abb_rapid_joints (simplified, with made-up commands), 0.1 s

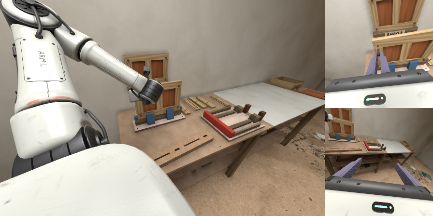R joints 13 59 50 121 -67 94 -22, 375 -335 422, 65 66 -38, 75 -64 18, 128. L joints 6 127 -19 141 -124 93 131, 305 582 282, 16 87 -47, 98 -18 0, 11. Torso joints 408. Base. Head 57 33. Camera 119 75 547, 46 70 -55, 84 -55 0
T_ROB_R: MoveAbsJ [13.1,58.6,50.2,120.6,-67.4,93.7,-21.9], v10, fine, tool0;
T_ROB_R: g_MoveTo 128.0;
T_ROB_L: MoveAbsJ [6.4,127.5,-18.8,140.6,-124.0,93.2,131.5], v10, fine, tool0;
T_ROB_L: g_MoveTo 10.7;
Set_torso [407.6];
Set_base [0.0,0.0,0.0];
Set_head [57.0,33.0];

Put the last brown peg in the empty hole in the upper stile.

T_ROB_R: MoveAbsJ [12.9,58.3,50.4,120.7,-67.5,93.8,-22.0], v20, fine, tool0;
T_ROB_L: MoveAbsJ [5.7,126.7,-23.4,138.4,-128.3,89.8,132.1], v200, fine, tool0;
T_ROB_L: g_MoveTo 0.0;
Set_torso [408.5];
